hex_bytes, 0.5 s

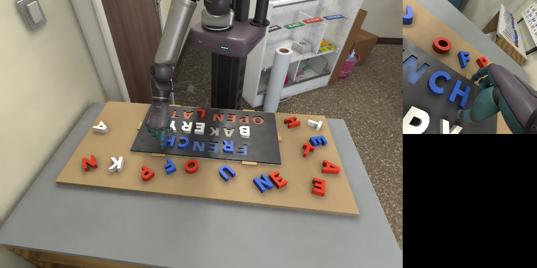R -145 627 600, 0 100 0, -16 0 -99, 44, tips 15 6 125, 15 87 126, 7 43 69, -10 41 61, -22 40 55. Base. Camera 682, -1 71 70, 100 2 0

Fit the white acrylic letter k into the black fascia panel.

531A9978E8097FD69F8A18008008008008008008007FD8238017FF8187F6809802800800800
